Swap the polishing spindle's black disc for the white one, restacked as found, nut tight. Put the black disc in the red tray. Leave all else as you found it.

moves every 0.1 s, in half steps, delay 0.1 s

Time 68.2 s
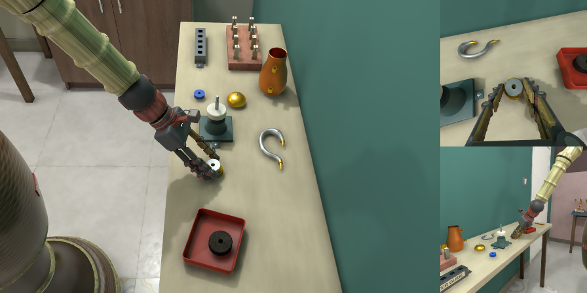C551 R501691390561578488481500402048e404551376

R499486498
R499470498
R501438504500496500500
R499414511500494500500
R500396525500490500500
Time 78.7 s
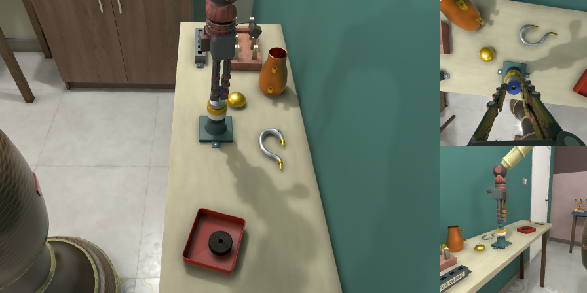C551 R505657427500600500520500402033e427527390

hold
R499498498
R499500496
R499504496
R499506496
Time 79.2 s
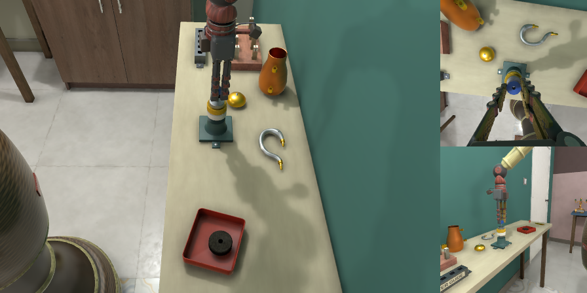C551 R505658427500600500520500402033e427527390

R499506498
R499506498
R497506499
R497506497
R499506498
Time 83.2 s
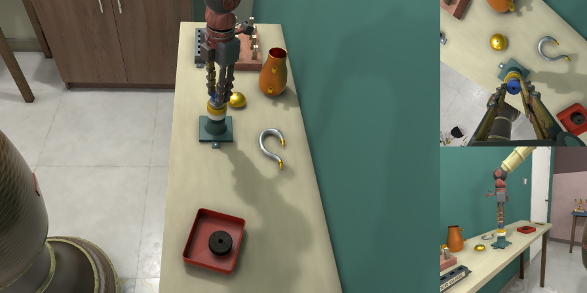C551 R505663427500600500563500422040e429530391

Re510500505
hold
R497494497500494500500
R497496497500454500500
R499496498502410499500
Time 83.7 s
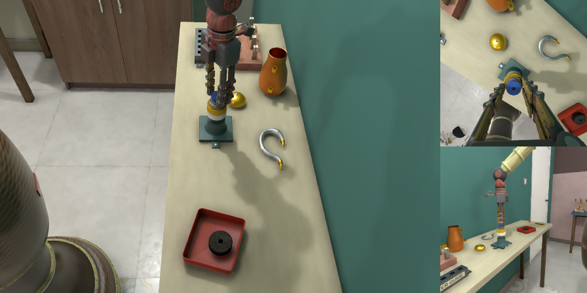C551 R505663427500600500571500429043e429530391

R499496498502386499500
R499496498502382499500
R499496496502380499500
R499496496502378499500
R499496496500378500500
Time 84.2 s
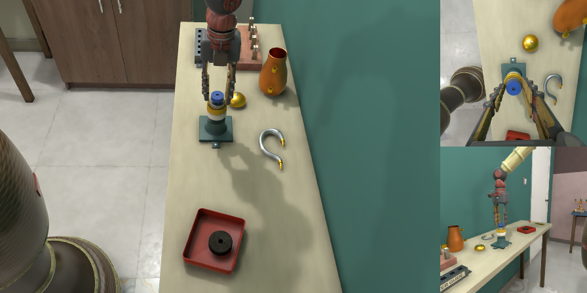C551 R505662427500600500594500534043e429530391

R497496499500380500500
R497498499502380499500
R499498498502380499500
R499496496502380499500
R499494496500380500500
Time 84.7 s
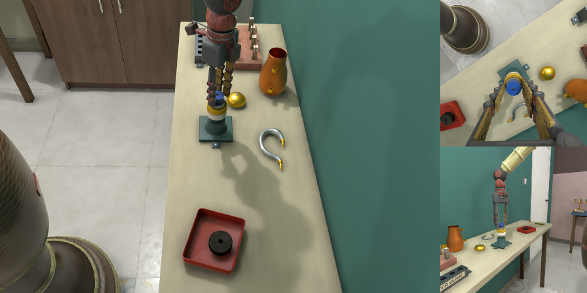C551 R505662427500600500519500598043e429530391

R499496496502380499500
R499496498502380499500
R499496498502380499500
R499496498499380498500
R499496498501380497500
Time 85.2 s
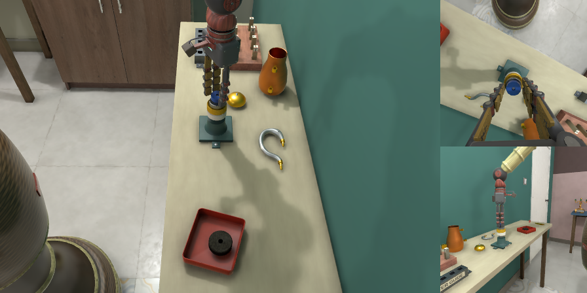C551 R505662427500600500432500573043e428530391

R499496498502380499500
R499496496500380500500
R499498496500380500500
R499496498502380499500
R499496498502380499500
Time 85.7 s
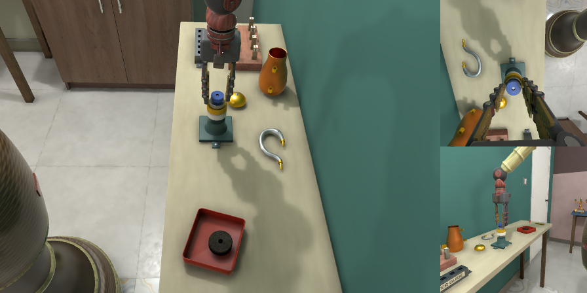C551 R505662427500600500402500478043e428530390

R499496498502380499500
R497496499500378500500
R499496498500380500500
R497498497502380499482
R499498496502380499500
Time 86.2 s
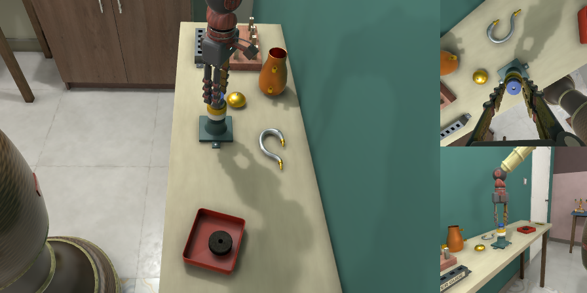C551 R505662427500600500470500405043e428530391

R499496496502386499500
R499494498502426499500
R497496499500470500500
Re511500507
R499496496500500500500
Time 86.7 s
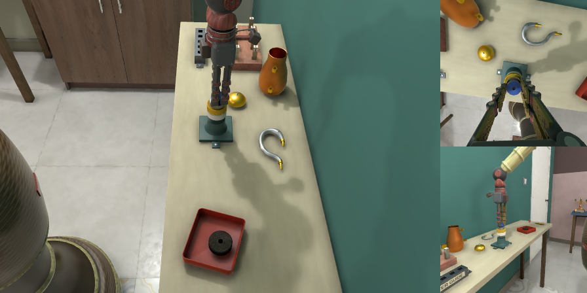C551 R505662427500600500523500403034e428530391

hold
hold
hold
R499496496500546500500
R497496497500594500500
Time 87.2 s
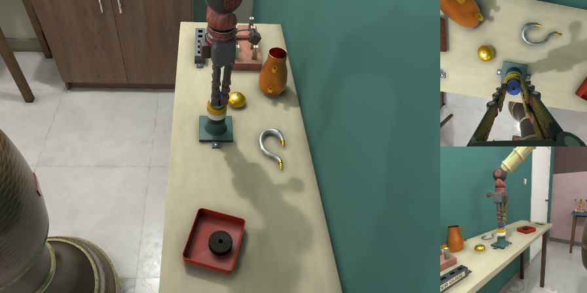C551 R505662427500600500504500400033e429530391

R497496497500618500500
R497496497498620501500
R497496497498620501500
R497496497498620501500
R497496497498620501500
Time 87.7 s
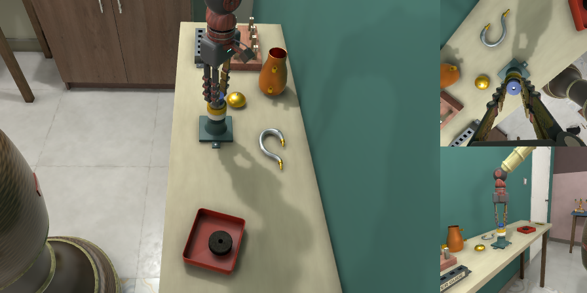C551 R505662427501600500422501437033e428529390

R497496497499620503500
R497496497499620503500
R497496499499620503500
R497496499499622503500
R497496499499622503500
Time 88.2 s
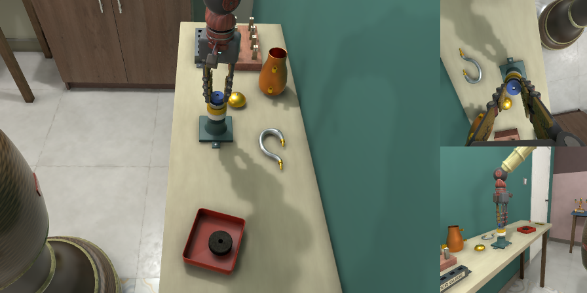C551 R505662427501600500407501536033e428529390

R497496499501620502500
R497496499501620502500
R499496498501620502500
R499496498501620502500
R499496498501620502500
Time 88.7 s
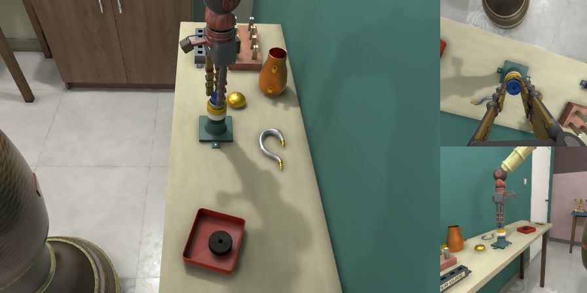C551 R505662427501600499494501600033e428530391

R499496498501622502500
R499496498501622502500
R499496498501620502500
R499496498500620500500
R499496498500620500500
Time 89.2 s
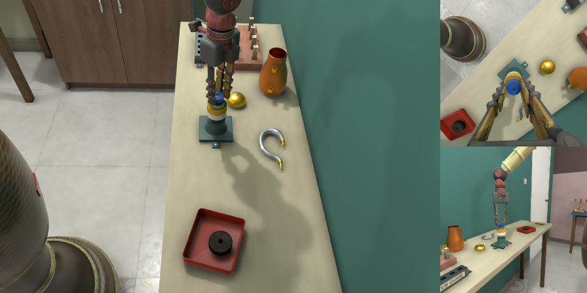C551 R505662427500600500577500564033e428530391

R499496498500620500500
R499496498500620500500
R499496498500620500500
R499496496500620500500
R499496496501622502500
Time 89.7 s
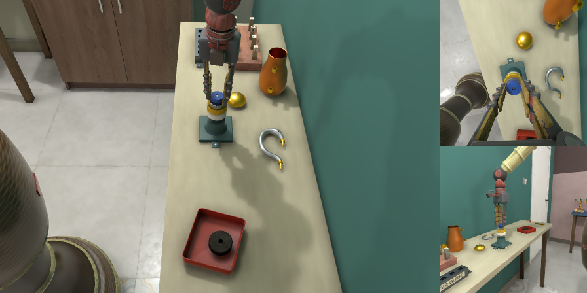C551 R505662427501600500594499466033e428530391

R499496496501614502510
R499496496501574502500
R499496496501530502500
hold
hold
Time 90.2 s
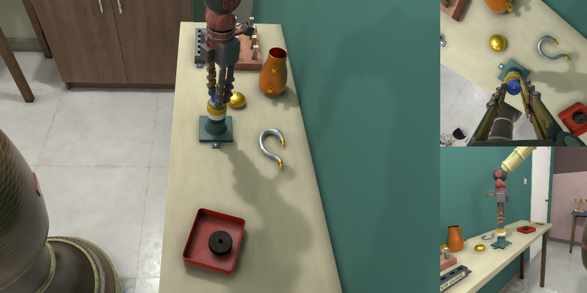C551 R505662427500600500563500422038e428530390

R499498496500500500500
R497498499500492500500
R497498499500454500500
R497496499500410500500
R499496498500386500500
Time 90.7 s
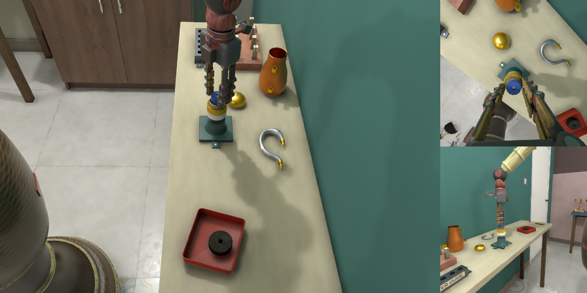C551 R505662427500600500583500444043e428530391

R499496498502380499500
R499498496502380499500
R499498496502380499500
R499496496500380500500
R499496498500380500500
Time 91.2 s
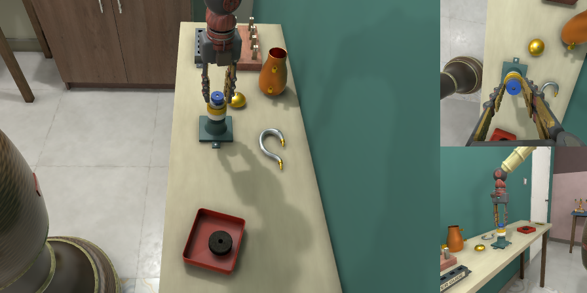C551 R505662427500600500590500543043e428530390

R497496499500380500500
R497496499502380499500
R499496496502380499500
R499496496502380499500
R499496498500378500500
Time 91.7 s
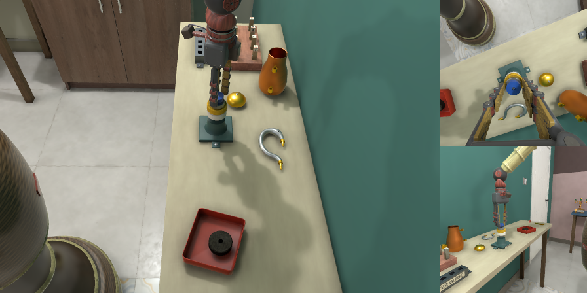C551 R505662427500600500498500600043e428530390

R499496498500378500500
R499496498500380500500
R499496498502380499500
R499496498502380499500
R499496496502380499500
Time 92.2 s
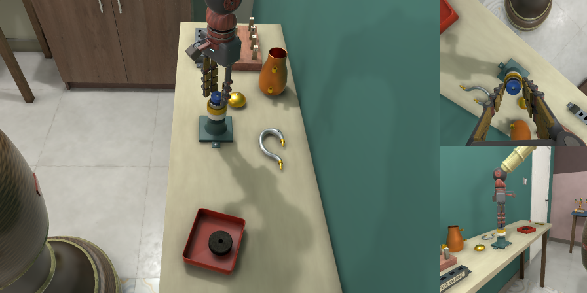C551 R505662427500600500418500557043e428531390

R499496496502380499500
R499496498502380499500
R499498498499380498500
R499498498499380498500
R497498497502380499500
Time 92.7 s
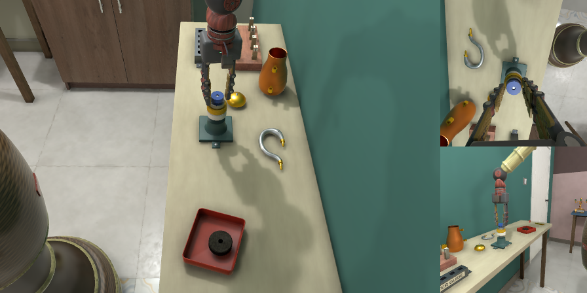C551 R505662427500600500414500449043e428531391

R497496497502380499500
R499496496502380499500
R499496498500380500482
R499498498500380500500
R499498498500386500500
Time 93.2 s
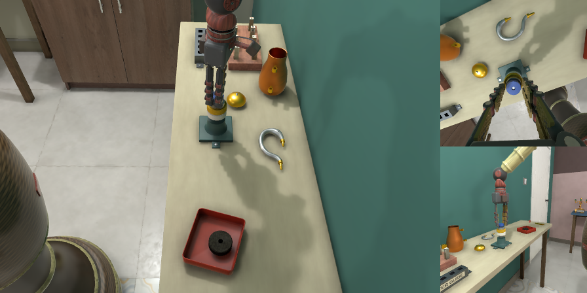C551 R505663427500600500500500400043e428531390

R497496497502426499500
R497496497502470499500
hold
R499496496500500500500
hold
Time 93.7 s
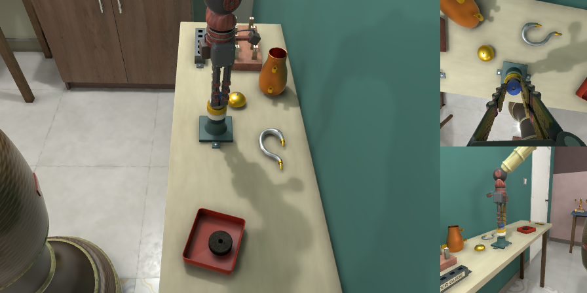C551 R505662427500600500523500403034e428531390

hold
hold
R499496496500546500500
R499496496500592500500
R499496496498618501500
